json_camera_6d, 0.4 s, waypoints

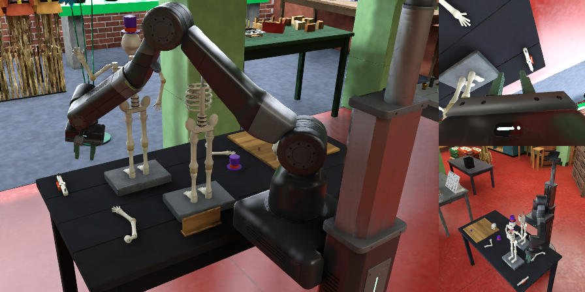R -427 29 1399, -23 71 66, -97 -10 -22, 34. Base. Camera 814, 3 -90 -44
{"arm": {"position": [-0.427, 0.029, 1.399], "rotation": [0.089, 0.692, -0.716, -0.970, -0.102, -0.220], "gripper": 0.034}, "base": [0.000, 0.000, 0.000]}

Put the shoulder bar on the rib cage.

{"arm": {"position": [-0.529, 0.089, 1.472], "rotation": [0.492, 0.605, -0.626, -0.856, 0.208, -0.473], "gripper": 0.034}, "base": [0.000, 0.000, 0.000]}
